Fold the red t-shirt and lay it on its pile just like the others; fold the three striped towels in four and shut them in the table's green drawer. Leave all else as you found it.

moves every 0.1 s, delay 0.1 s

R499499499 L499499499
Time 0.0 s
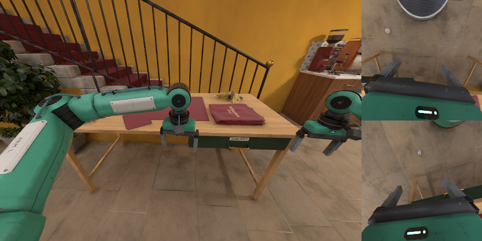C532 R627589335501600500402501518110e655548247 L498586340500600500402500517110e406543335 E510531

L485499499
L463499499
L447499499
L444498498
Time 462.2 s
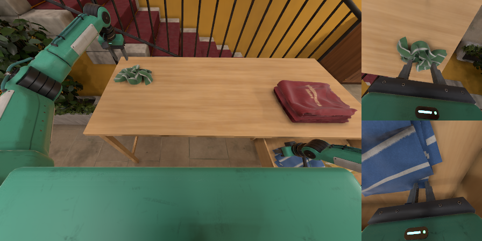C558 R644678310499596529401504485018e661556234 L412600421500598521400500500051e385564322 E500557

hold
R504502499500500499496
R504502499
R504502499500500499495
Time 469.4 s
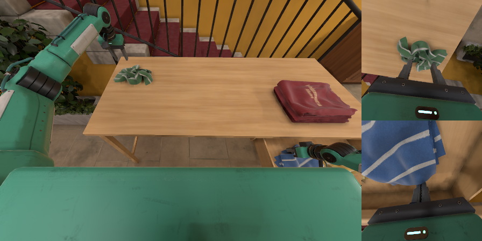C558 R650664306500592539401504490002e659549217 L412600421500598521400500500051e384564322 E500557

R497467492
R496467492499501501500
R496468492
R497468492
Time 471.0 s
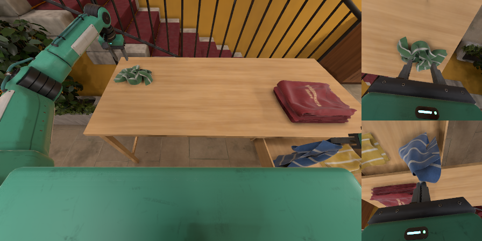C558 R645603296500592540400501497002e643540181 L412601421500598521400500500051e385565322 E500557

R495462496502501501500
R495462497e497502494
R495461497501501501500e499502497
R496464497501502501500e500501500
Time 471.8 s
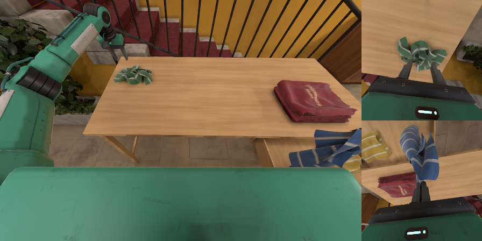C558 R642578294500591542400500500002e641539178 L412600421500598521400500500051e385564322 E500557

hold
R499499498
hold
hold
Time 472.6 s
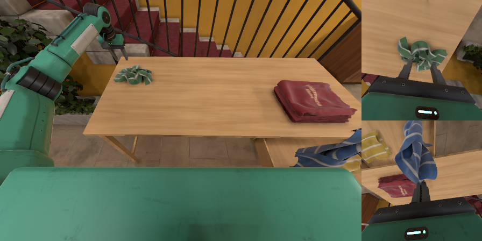C558 R642578294500591542400500500002e641539178 L412600421500598521400500500051e385564322 E500557

hold
hold
R499496499e502498502 L499496499e501496501
R499491499e502493502 L499492499e501491501
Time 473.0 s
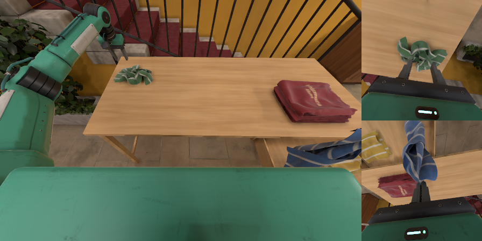C558 R642578294500591542400500500002e641539178 L412600421500598521400500500051e385564322 E500557

R499486499e501486502 L499486499e502486501
R499481499e501482502 L499481499e502482501
R499476498e502482502 L499476499e502480502
R499475498e502480502 L499475498e502479501
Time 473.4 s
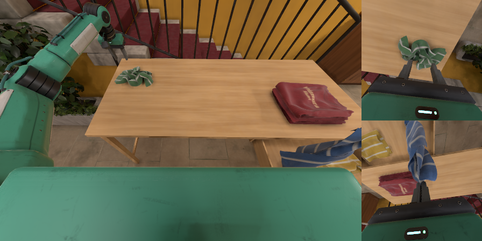C558 R642578294500591542400500500002e641539178 L412600421500598521400500500051e385564322 E500557

R499476499e501478502 L500476498e502478501
R499479499e501480502 L499480499e502480501
R499481499e501482502 L499482500e502482501
R499484499e501483502 L500484499e502484501
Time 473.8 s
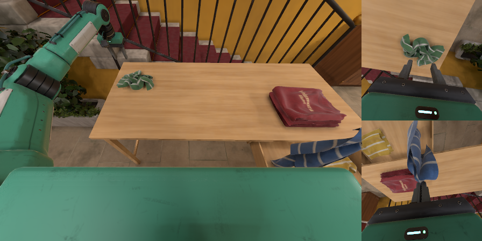C558 R642577294500591542400500500002e641539178 L412598421500598521400500500051e385563322 E500557

R500484499e501483502 L499483499e502484501
R500483499e502484502 L499483499e502484501
R499481498e502482502 L499481498e502482501
R499479498e501479502 L499479498e502480501
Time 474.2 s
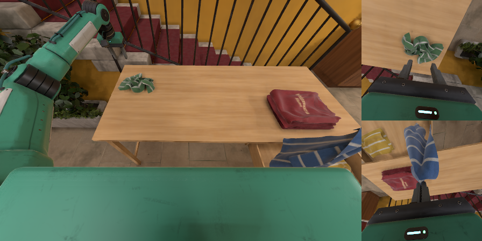C558 R642577294500591542400500500002e641539178 L412599421500598521400500500051e385563322 E500557

R499478499e501478502 L499478499e502479501
R499479499e501481502 L499480499e502481501
R499481499e502484502 L499482499e502483501
R499480499e502481502 L499480499e502481501
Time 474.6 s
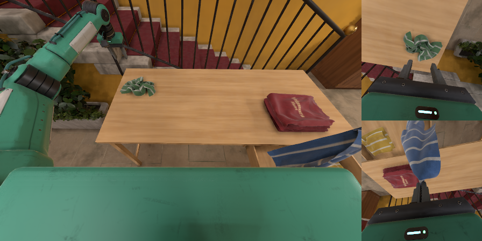C558 R642577294500591542400500500002e641539178 L412598421500598521400500500051e385563322 E500557

R499479499e501478502 L500479498e502479501
R499479498e501479501 L500480498e502480501
R499478498e501479502 L499478499e502479501
R499479499e501480502 L499479499e502480501
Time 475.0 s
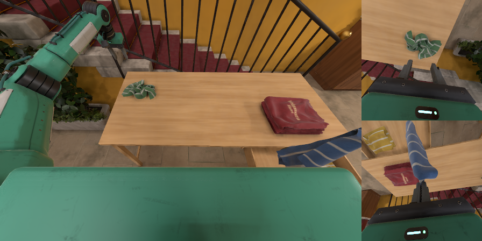C558 R642577294500591542400500500002e641539178 L412599421500598521400500500051e385564322 E500557

R499483499e502483502 L499483499e502484501
R499488499e501483501 L499488499e501485500
R499493499e501488501 L499494498e501491500
hold
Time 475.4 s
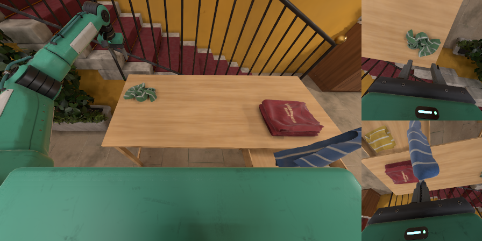C558 R642578294500591542400500500002e641539178 L412600421500598521400500500051e385563322 E500557

hold
hold
L500498499
hold
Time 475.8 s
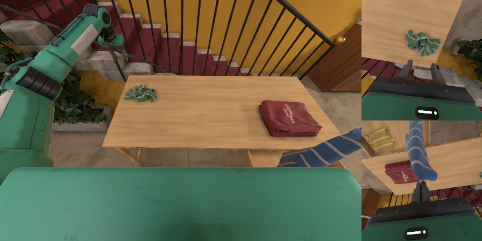C558 R642579294500591542400500500002e641539178 L412601421500598521400500500051e384564322 E500557

hold
R499499498
hold
hold
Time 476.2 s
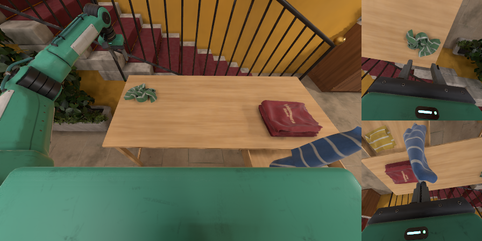C558 R642579294500591542400500500002e641539178 L412601421500598521400500500051e384564322 E500557

hold
hold
hold
hold
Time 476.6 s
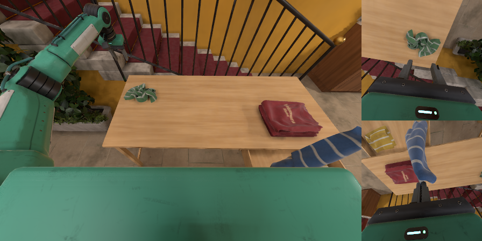C558 R642579294500591542400500500002e641539178 L412601421500598521400500500051e384564322 E500557

hold
hold
hold
hold
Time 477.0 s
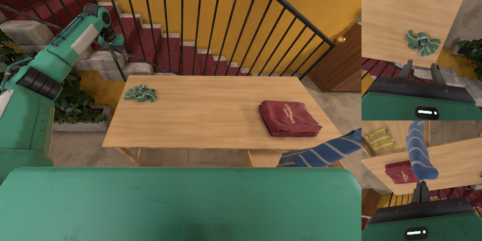C558 R642579294500591542400500500002e641539178 L412601421500598521400500500051e384564322 E500557

hold
hold
hold
hold
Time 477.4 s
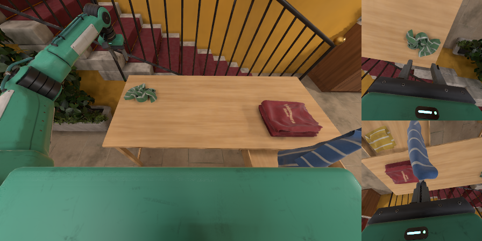C558 R642579294500591542400500500002e641539178 L412601421500598521400500500051e384564322 E500557

hold
hold
hold
hold
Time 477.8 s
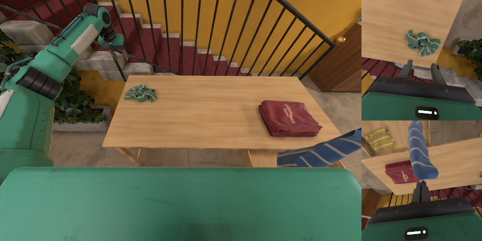C558 R642579294500591542400500500002e641539178 L412601421500598521400500500051e384564322 E500557

hold
hold
hold
hold
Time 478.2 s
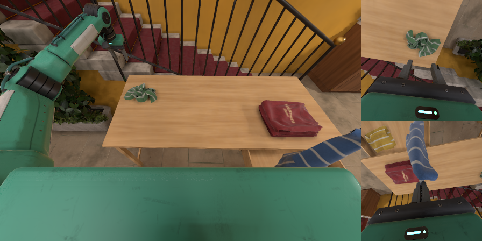C558 R642579294500591542400500500002e641539178 L412601421500598521400500500051e384564322 E500557

hold
hold
hold
hold
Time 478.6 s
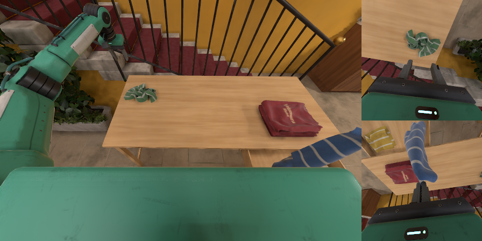C558 R642579294500591542400500500002e641539178 L412601421500598521400500500051e384564322 E500557

hold
hold
hold
hold
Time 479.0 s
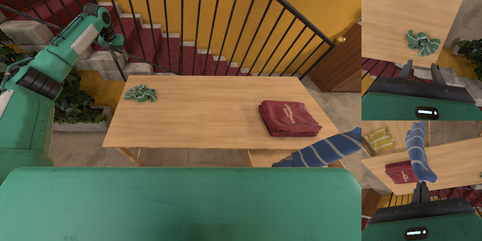C558 R642579294500591542400500500002e641539178 L412601421500598521400500500051e384564322 E500557

hold
hold
hold
hold
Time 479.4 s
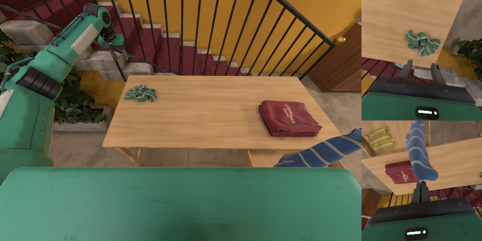C558 R642579294500591542400500500002e641539178 L412601421500598521400500500051e384564322 E500557

R499492510498500500500 L505504491500507497500
R499486521496500500500 L512509483500514493500
R498484526494500500500 L514511480500516492500
R498484526495500500500 L514511481499516492500
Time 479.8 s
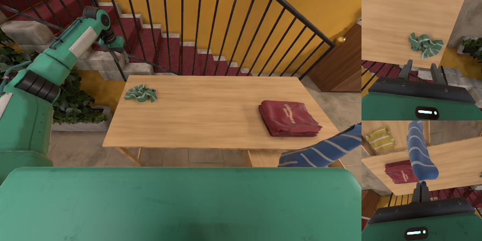C558 R642575300500592538400500500002e647537189 L416603417509598520401506513051e380569319 E500557

R499484525495500500500 L514511480499516492500
R498485524495500500500 L514510479500516492500
R489488524 L515509479501514492500
R480491526501500499500e514514541 L516508481502513492500
